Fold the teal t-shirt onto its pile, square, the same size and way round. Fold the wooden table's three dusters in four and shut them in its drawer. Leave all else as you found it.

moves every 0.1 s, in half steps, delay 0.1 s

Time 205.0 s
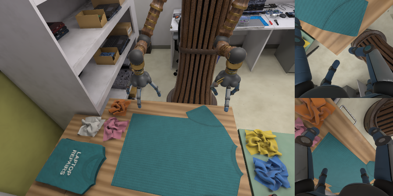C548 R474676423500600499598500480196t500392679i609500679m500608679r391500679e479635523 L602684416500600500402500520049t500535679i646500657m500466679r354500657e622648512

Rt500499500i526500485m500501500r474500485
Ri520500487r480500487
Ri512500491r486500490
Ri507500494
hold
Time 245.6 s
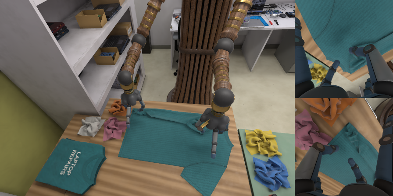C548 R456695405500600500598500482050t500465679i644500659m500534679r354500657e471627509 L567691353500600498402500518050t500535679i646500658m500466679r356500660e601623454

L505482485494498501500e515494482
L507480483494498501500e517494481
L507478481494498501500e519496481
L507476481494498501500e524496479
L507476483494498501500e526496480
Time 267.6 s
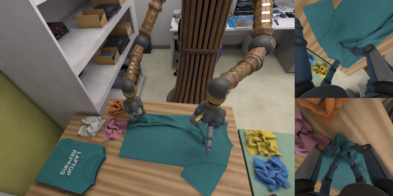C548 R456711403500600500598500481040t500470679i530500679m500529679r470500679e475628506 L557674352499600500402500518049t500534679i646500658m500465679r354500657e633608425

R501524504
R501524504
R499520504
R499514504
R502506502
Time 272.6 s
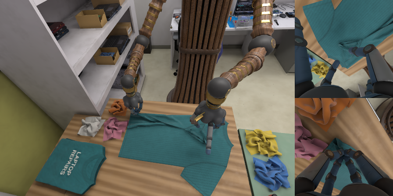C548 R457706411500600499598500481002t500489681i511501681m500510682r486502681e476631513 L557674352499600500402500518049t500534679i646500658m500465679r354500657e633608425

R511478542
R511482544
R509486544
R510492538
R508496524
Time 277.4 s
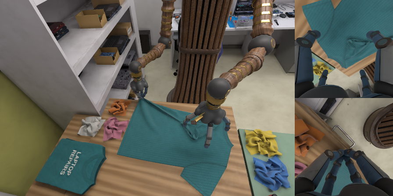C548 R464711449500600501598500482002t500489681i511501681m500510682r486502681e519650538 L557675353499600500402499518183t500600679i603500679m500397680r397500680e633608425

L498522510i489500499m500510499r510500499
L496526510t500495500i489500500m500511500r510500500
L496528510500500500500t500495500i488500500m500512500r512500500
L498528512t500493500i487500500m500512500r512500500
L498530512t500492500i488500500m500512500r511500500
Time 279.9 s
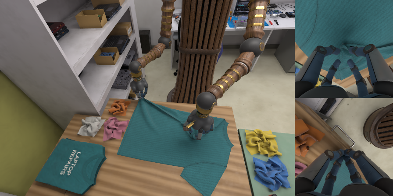C548 R464711449500600501598500482002t500489681i511501681m500510682r486502681e519650538 L553703361500600500402500518045t500534679i530500679m500470679r470500679e627615432

L504534503t500498499i497500498m500504498r504500498
L504538503t500495498i492500497m500508497r508500497
L504540503498500500500t500499500i499500500m500501500r501500500
L506540503t500497499i496500499m500503499r503500499
L506538503t500494498i493500497m500507497r507500497
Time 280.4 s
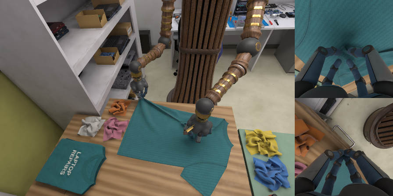C548 R464711449500600501598500482002t500489681i511501681m500510682r486502681e519650538 L553713361500600500402500518036t500530678i526500677m500474678r474500678e623615433

L504534503t500500501i504500501m500496501r496500501
L504530503
L504520503
Lt500502501
hold
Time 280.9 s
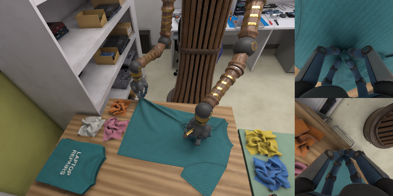C548 R464711449500600501598500482002t500489681i511501681m500510682r486502681e519650538 L553721361500600500402500518037t500528678i529500678m500471678r473500678e619614434

Lr497500502
Lt500503502m501498501r496500502
Lt500501501i500500501m501500501r498500501
Lt500497501i496500501m500503501r503500501
Lt500496501m500505500
Lt500496501i494500500m500506500r503500501
Lt500495500i494500499m500506499r505500500
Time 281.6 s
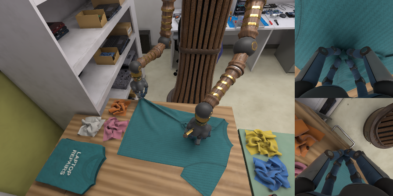C548 R464711450500600501598500482002t500489681i511501681m500510682r486502681e519650538 L553721361500600500402500518031t500525679i527500679m500474679r475500679e619614434

Lt500495500i494500499m500506500r505500500
Lt500494500i494500500m500506500r505500500
Lt500495500i495500500m500505500r505500500
Lt500499500i495500500m500506500r505500500
Li494500499m500506499r506501499
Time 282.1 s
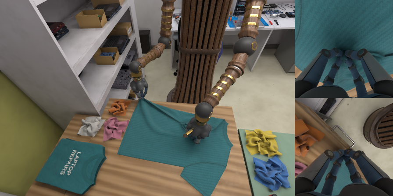C548 R464711450500600501598500482002t500489681i511501681m500510682r486502681e519650538 L553721361500600500402500518017t500518679i519500679m500481680r480499679e619614434

Li494500499m500507499r506501499
Li494500499m500507499r506500499
Li493500499m500506499r505500500
Li493500499m500507499r500500499
Li491499498m500503498r500500499
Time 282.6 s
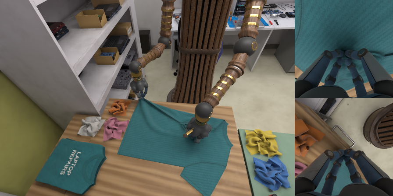C548 R464711450500600501598500482002t500489681i511501681m500510682r486502681e519650538 L553721361500600500402500518013t500519679i515501681m500487680r485500680e619614434

Lt500495498i490499495m500509495r508500496
Lt500490495i485499490m500515491r516499493
Lt500487493i479499486m501521487r521499489
hold
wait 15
L507486507e511498494
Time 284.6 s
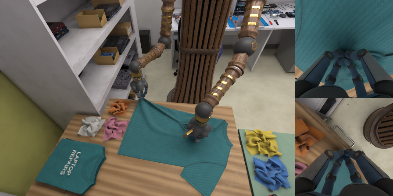C548 R464711450500600501598500482002t500489681i511501681m500510682r486502681e519650538 L553721361500600500402500518008t500516678i513501680m501489679r487501679e619614434

L510470512e529508495
L512458514
R503498505 L514452516
L515448521
L516446525
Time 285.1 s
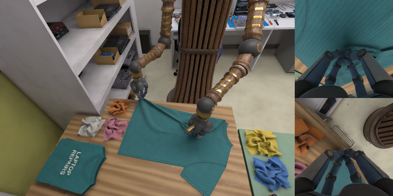C548 R464711449500600501598500482002t500489681i511501681m500510682r486502681e519650538 L555713363500600499402500518008t500516678i513501680m501489679r487501678e628618435

L520448529
L523446534
L524446538
L524448542e530514515
L525452545e528514515
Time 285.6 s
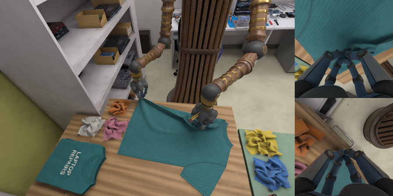C548 R464711449500600501598500482002t500489681i511501681m500510682r486502681e519650538 L560698371500600499402500518008t500516678i513501680m501489679r487501678e639625441

L525454545
L525456547
L525460547
L523464546
L523466546
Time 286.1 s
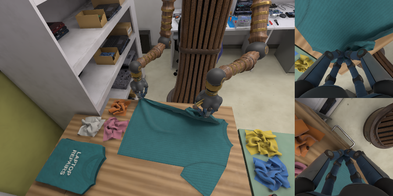C548 R464711450500600501598500482002t500489681i511501681m500510682r486502681e519650538 L567686383499600499402500518008t500516678i513501680m501489679r487501678e648631449

L523470546e515512519
L521474544
L520478540
L517482535502502498500
L511490522
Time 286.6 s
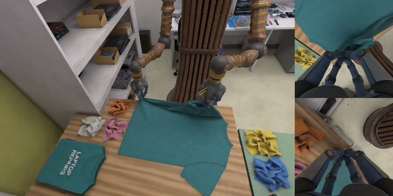C548 R464711450500600501598500482002t500489681i511501681m500510682r486502681e518650538 L573678395499600499402500518008t500516678i513501680m501489679r487501678e652636457

L505496507
hold
hold
hold
hold
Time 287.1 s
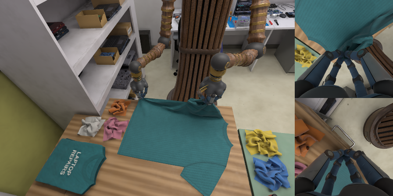C548 R464711449500600501598500482002t500489681i511501681m500510682r486502681e518650538 L574677397500600500402500519008t500516678i513501680m501489679r487501678e652637459

hold
hold
R503506507 L506500515
R505514507 L509502530
Re520502489 L510504538
L509506542
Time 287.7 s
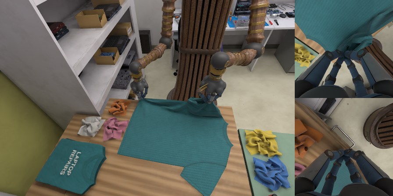C548 R464713450500600501598500482002t500489681i511501681m500510682r486502681e521650537 L575677401500600500402500519008t500516678i513501680m501489679r487501678e652639462

R505488495 L509510544e502516537
R498480489 L511512546e501516543
R497478483 L512516553e497520554
R495478481498502500500e443492503 L511520556e492522564
R497480481 L511524556500498498500e484522574
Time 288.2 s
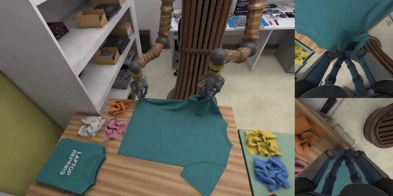C548 R464710447500600501598501482002t500489681i511501681m500510682r486502681e514649538 L578681414500600500402500519008t500516678i513501680m501489679r487501678e653645476

R499484482 L511526555e474520583
R497486481 L508518538
R497486479e444486495 L503510517
R497488479 L501502496
R497490479 L501494480
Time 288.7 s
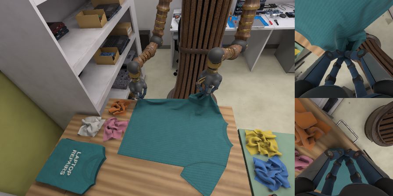C548 R462706441500600500598501481002t500489681i511501681m500510682r486502681e502647537 L579686423500600500402500518008t500516678i513501680m501489679r487501678e647649495

R500492478 L498488465
R499492480 L495484455
R497492483 L494480450
R498494486 L491480454e514476427
R499496492498500500500 L494486473e510484453
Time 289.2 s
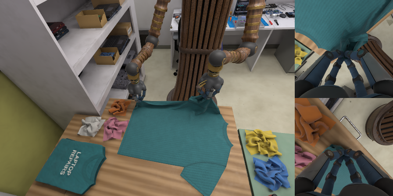C548 R461704435500600500598500481002t500489681i511501681m500510682r486502681e494644534 L577682412501600500402501518008t500516678i513501680m501489679r487501678e652645477

hold
L504498503500500502500
L504498503
hold
hold
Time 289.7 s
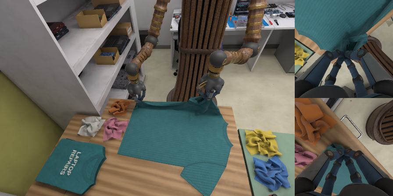C548 R461704434500600500598500481002t500489681i511501681m500510682r486502681e493644534 L576681409501600500402501518008t500516678i513501680m501489679r487501678e653643472

L502502498
hold
L504500501
hold
hold
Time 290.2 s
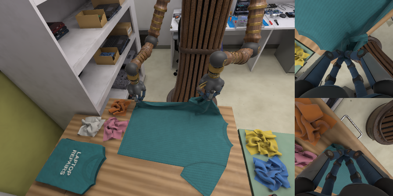C548 R461704434500600500598500481002t500489681i511501681m500510682r486502681e493644534 L576682409501600500402501518008t500516678i513501680m501489679r487501678e653643472

hold
R501498494502500498500 L500502488502500500500
R500498488504500499500 L496504473504500501500
R499500484506500499500 L494506463506500499500
R499502482506500499500 L496510461506500499500
R497500479506500499500 L496512459506500501500
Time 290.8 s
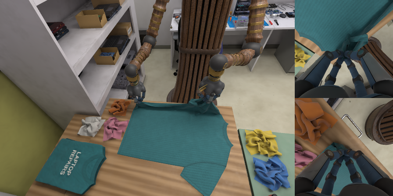C548 R461704432501600503598500481002t500489681i511501681m500510682r486502681e488641530 L575683404501600503402501518008t500516678i513501680m501489679r487501678e653640465

R497500479506500499500 L494514461506500501500
R497500479506500499500 L495516459506500501500e492470448
R498502477506500499500 L496520459508500499500
R500504478508500499500 L497526457508500499500
R498506477508500499500 L495530459506500501500
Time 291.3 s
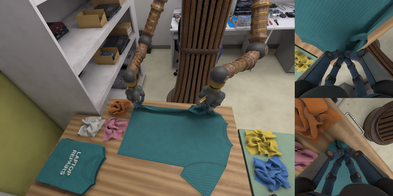C548 R460705425502599510598500481002t500489681i511501681m500510682r486502681e480636521 L573688392503599511402501518007t500516678i513501680m501489679r487501678e650633452

R498508477508500499500 L495534459506500501500
R498510477508500499500 L494536461508500501500
R498512477506500499500 L496538461508500499500
R497512479507500497500 L496538461506500499500
R499512482509500497500 L496536465506500501500
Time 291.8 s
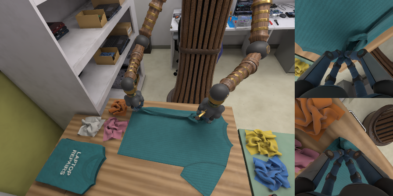C548 R458709419503598519598500481002t500489681i511501681m500510682r486502681e475629508 L571698380504598519402500518007t500516678i513501680m501489679r487501678e643625441

R499512484508500499500 L496534465506500501500
R498514486506500501500 L497534467504500501500
R500514486506500499500 L497532471504500501500
R500512488506500499500 L498530475504500499500
R501512492504500501500 L498528475504500499500
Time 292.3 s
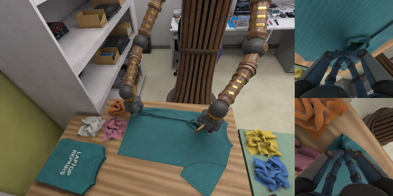C548 R458713414505596526598500481002t500489681i511501681m500510682r486502681e474623496 L569709371505596526402500518007t500516678i513501680m501489679r487501678e630614431

R501508494502500500500 L499520482502500500500
R501506496502498500500 L499510492
R500502498502500500500 L503508496500500500500
R504502501502500500500 L505506497e403426486
R502502500 L504498503e410432492
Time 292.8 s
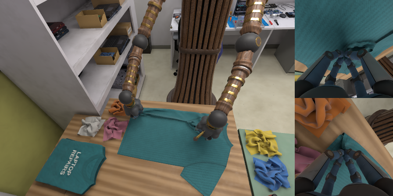C548 R457716412506595530598500482002t500489681i511501681m500510682r486502681e475619489 L568715366505595530402500518007t500516678i513501680m501489679r487501678e613602426

Le454466499
hold
hold
hold
hold
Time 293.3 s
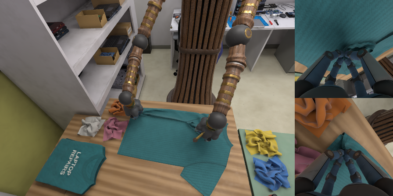C548 R457717412506595530598500482002t500489681i511501681m500510682r486502681e475619488 L568715365505595530402500518007t500516678i513501680m501489679r487501678e600592425

hold
L508496501496500501500e551540496
R502498502 L508496499494500501500e593568503
R502498502 L512496504491500503500e594568509
L510496502487500504500e565546512
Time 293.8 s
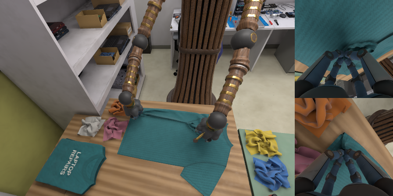C548 R457717412506595530598500482002t500489681i511501681m500510682r486502681e475619488 L568716364506596527402500518007t500516678i513501680m501489679r487501678e612600426

R499498504 L509496495485498504500e543528511
R497500504 L508498491485500504500e529520509
L506500491486500502500e523518508
R500498502 L506500491488500502500
L505500493491500503500
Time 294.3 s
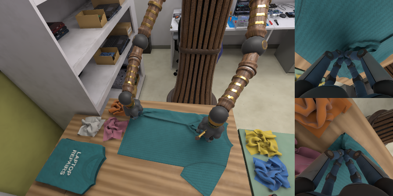C548 R456717412506595530598500482002t500489681i511501681m500510682r486502681e475618488 L569716361503599515402500518007t500516678i513501680m501489679r487501678e628612429

R502498502 L504498499496500501500
L504498503
hold
hold
hold
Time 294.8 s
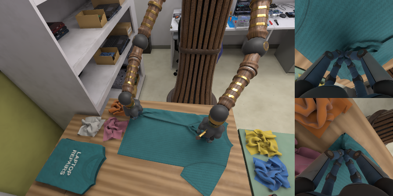C548 R456718412506595530598500482002t500489681i511501681m500510682r486502681e475618488 L569716359502599511402500518007t500516678i513501680m501489679r487501678e631614430

hold
R503496505 L503496505
L503494507
hold
L502498502
hold
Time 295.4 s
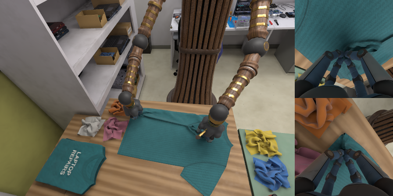C548 R456717412506595530598500482002t500489681i511501681m500510682r486502681e475619488 L569716360502599511402500518007t500516678i513501680m501489679r487501678e631614431

hold
Rt500516491i478499486 Li481499488
Rt500507494i489499491m500488491r514498491 Lt500497497i491499492m499509493r508499494
Rt500488498i510499497m500511498r493498496 Lt500511500i510499497m499489498r490499499
Rt500478500i524499499m500526498r477498499 Lt500520501i523498499m499476500r477499500
Rt500479500i527500500m500529500r476499499 Lt500520502i525498501m499474501r475499502
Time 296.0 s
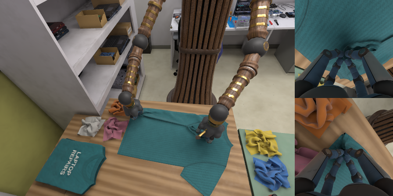C548 R456717412506595530598500482011t500483678i515500678m500513679r484501678e475619488 L569716360502599511402500518017t500522677i516501677m500485677r483501677e631614431

Rt500484500m500521500 Li518499502r483499502
Rt500493499i509500500m500509500r493500500 Lt500504500i507500501m500492501r493500501
Ri502500500
hold
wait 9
R502494500 L504496503
